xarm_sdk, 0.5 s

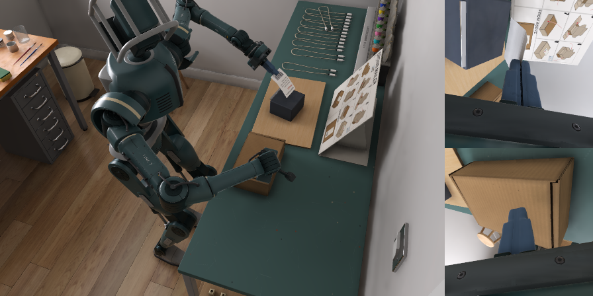R 499 -72 132, -17 53 -83, 0 -84 -54, 0. L 408 392 189, 83 -24 -50, 49 -13 86, 0. Base. Camera 697 -909 1220, -26 61 -75, 94 34 -5
right.set_servo_cartesian([498.9, -71.5, 131.7, -146.8, 8.0, 5.5])
right.set_gripper_position(0)
left.set_servo_cartesian([408.5, 392.2, 188.6, 120.2, 0.4, 74.2])
left.set_gripper_position(1)
base.move(0.0, 0.0, 0.0)

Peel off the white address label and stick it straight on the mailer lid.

right.set_servo_cartesian([498.9, -71.5, 131.8, -146.9, 8.0, 5.5])
right.set_gripper_position(2)
left.set_servo_cartesian([430.3, 274.0, 203.3, 131.9, 0.2, 78.5])
left.set_gripper_position(0)
base.move(0.0, -0.1, 0.0)
